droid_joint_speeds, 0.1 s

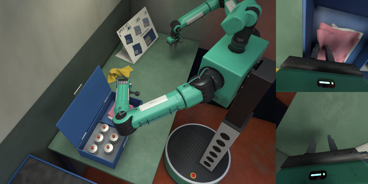R joints 98 45 -122 105 -91 63 -106, 553 -248 978, -1 0 -100, 26 96 0, 38. L joints 64 61 -90 105 -109 73 -113, 511 360 894, -2 3 -100, -34 94 4, 22. Torso joints 762. Base. Camera -140 946 2135, 42 -46 -78, -75 -66 -1

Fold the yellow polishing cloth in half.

[0.00, 0.00, 0.00, 0.00, 0.00, 0.00, 0.00, 0.66, -0.02, 0.08, 0.03, 0.07, -0.01, -0.11, -0.02, 0.80, 0.000, 0.000, 0.000, 0.00]
